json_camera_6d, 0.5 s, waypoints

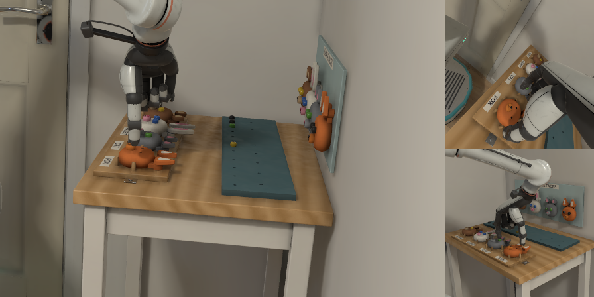R -175 -44 1478, -8 96 28, -10 -29 95, 72, tips 21 3 176, 21 131 178, 9 62 105, -14 57 94, -31 56 85. Base. Camera 460, 8 -96 -28
{"arm": {"position": [-0.175, -0.044, 1.478], "rotation": [-0.991, -0.048, -0.122, -0.104, -0.286, 0.953], "gripper": 0.072, "thumb": [0.021, 0.003, 0.176], "index": [0.021, 0.131, 0.178], "middle": [0.009, 0.062, 0.105], "ring": [-0.014, 0.057, 0.094], "little": [-0.031, 0.056, 0.085]}, "base": [0.000, 0.000, 0.000]}

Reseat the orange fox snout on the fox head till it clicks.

{"arm": {"position": [-0.176, -0.042, 1.477], "rotation": [-0.988, -0.041, -0.147, -0.129, -0.287, 0.949], "gripper": 0.043, "thumb": [0.021, 0.023, 0.171], "index": [0.021, 0.109, 0.170], "middle": [0.009, 0.062, 0.105], "ring": [-0.015, 0.057, 0.094], "little": [-0.030, 0.056, 0.084]}, "base": [0.000, 0.000, 0.000]}
